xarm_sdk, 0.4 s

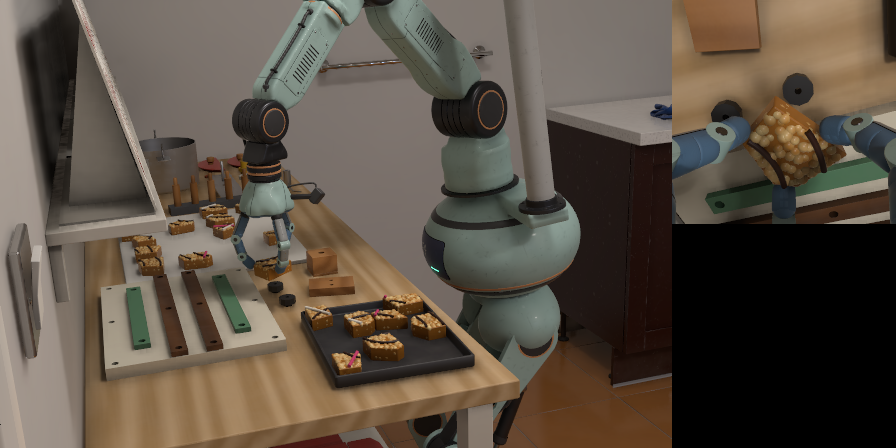R 438 251 933, 1 -1 -100, 66 75 0, 54, tips 0 -34 146, 31 18 146, -31 18 146. Base. Camera 566 1704 1418, -16 -95 -28, -98 19 -6
arm.set_servo_cartesian([438.1, 250.6, 932.8, -180.0, 0.4, 138.5])
arm.set_gripper_position(326)
arm.move_thumb(0.0, -34.4, 146.3)
arm.move_index(30.8, 17.9, 146.4)
arm.move_middle(-30.9, 17.8, 146.5)
base.move(0.0, 0.0, 0.0)

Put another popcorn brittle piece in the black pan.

arm.set_servo_cartesian([398.2, 359.5, 933.0, -180.3, 0.0, 125.6])
arm.set_gripper_position(239)
arm.move_thumb(0.0, -31.2, 145.7)
arm.move_index(26.5, 15.3, 145.6)
arm.move_middle(-26.4, 15.2, 145.6)
base.move(-0.1, -0.1, 0.0)
